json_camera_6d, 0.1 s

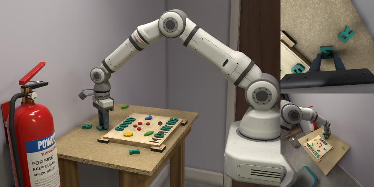R -156 133 1523, 3 96 29, -52 -23 82, 35. Base. Camera 579, -3 -96 -29
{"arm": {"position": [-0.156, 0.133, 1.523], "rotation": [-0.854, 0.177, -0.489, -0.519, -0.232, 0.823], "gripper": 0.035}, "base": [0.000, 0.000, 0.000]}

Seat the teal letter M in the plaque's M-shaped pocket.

{"arm": {"position": [-0.154, 0.116, 1.514], "rotation": [-0.876, 0.167, -0.452, -0.481, -0.239, 0.843], "gripper": 0.001}, "base": [0.000, 0.000, 0.000]}
